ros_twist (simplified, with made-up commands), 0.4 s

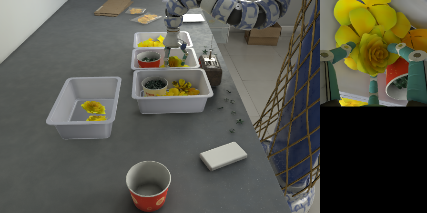R 533 -118 66, 0 0 -100, 100 -3 0, 69, tips 0 -48 147, 35 20 147, -34 20 147. Camera 593 1043 645, 0 -81 -58, -100 0 0

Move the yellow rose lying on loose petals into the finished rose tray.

twist: {linear: {x: 0.000, y: 0.000, z: 0.000}, angular: {x: 0.00, y: 0.00, z: 0.00}}
gripper: {position: 0.034}
thumb: {thumb_x: 0.000, thumb_y: 0.045, thumb_z: 0.001}
index: {index_x: -0.027, index_y: -0.016, index_z: 0.001}
middle: {middle_x: 0.028, middle_y: -0.016, middle_z: 0.001}
